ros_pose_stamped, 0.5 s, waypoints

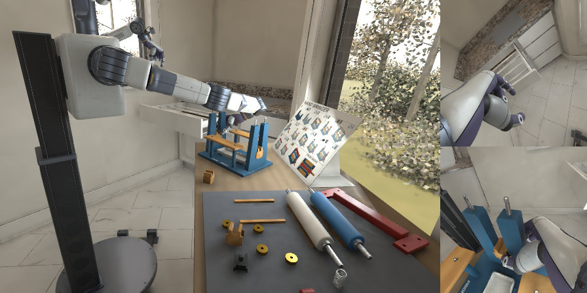R 537 -166 932, -69 -6 -72, -10 99 2, 31, tips 21 25 124, 20 68 125, 4 76 125, -13 76 122, -28 78 109. L 471 350 1221, 0 0 -100, -98 -20 0, 25, tips 15 -19 124, 15 -75 125, 6 -43 74, -10 -41 66, -22 -39 60. Base. Camera -155 -992 1258, 61 71 -35, 77 -63 4
right_pose: {position: {x: 0.5367, y: -0.1664, z: 0.9316}, orientation: {x: 0.050, y: -0.926, z: 0.012, w: 0.374}}
right_gripper: {position: 0.0313}
right_thumb: {thumb_x: 0.0209, thumb_y: 0.0253, thumb_z: 0.1245}
right_index: {index_x: 0.0205, index_y: 0.0677, index_z: 0.1253}
right_middle: {middle_x: 0.0040, middle_y: 0.0756, middle_z: 0.1252}
right_ring: {ring_x: -0.0125, ring_y: 0.0760, ring_z: 0.1220}
right_little: {little_x: -0.0277, little_y: 0.0778, little_z: 0.1089}
left_pose: {position: {x: 0.4706, y: 0.3498, z: 1.2209}, orientation: {x: 0.776, y: -0.631, z: 0.001, w: 0.002}}
left_gripper: {position: 0.0254}
left_thumb: {thumb_x: 0.0149, thumb_y: -0.0187, thumb_z: 0.1243}
left_index: {index_x: 0.0153, index_y: -0.0750, index_z: 0.1253}
left_middle: {middle_x: 0.0063, middle_y: -0.0434, middle_z: 0.0744}
left_ring: {ring_x: -0.0101, ring_y: -0.0406, ring_z: 0.0658}
left_little: {little_x: -0.0216, little_y: -0.0389, little_z: 0.0595}
base: {forward: 0.0000, left: 0.0000, turn_left: 0.000}

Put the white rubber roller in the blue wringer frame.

right_pose: {position: {x: 0.5366, y: -0.1666, z: 1.0250}, orientation: {x: 0.051, y: -0.926, z: 0.012, w: 0.374}}
right_gripper: {position: 0.0400}
right_thumb: {thumb_x: 0.0178, thumb_y: 0.0192, thumb_z: 0.1245}
right_index: {index_x: 0.0205, index_y: 0.0740, index_z: 0.1254}
right_middle: {middle_x: 0.0045, middle_y: 0.0761, middle_z: 0.1250}
right_ring: {ring_x: -0.0125, ring_y: 0.0773, ring_z: 0.1220}
right_little: {little_x: -0.0277, little_y: 0.0791, little_z: 0.1089}
left_pose: {position: {x: 0.4702, y: 0.3497, z: 1.2210}, orientation: {x: 0.776, y: -0.631, z: 0.001, w: 0.002}}
left_gripper: {position: 0.0253}
left_thumb: {thumb_x: 0.0150, thumb_y: -0.0188, thumb_z: 0.1240}
left_index: {index_x: 0.0155, index_y: -0.0746, index_z: 0.1255}
left_middle: {middle_x: 0.0063, middle_y: -0.0434, middle_z: 0.0747}
left_ring: {ring_x: -0.0101, ring_y: -0.0406, ring_z: 0.0656}
left_little: {little_x: -0.0214, little_y: -0.0388, little_z: 0.0595}
base: {forward: -0.0001, left: 0.0000, turn_left: 0.001}
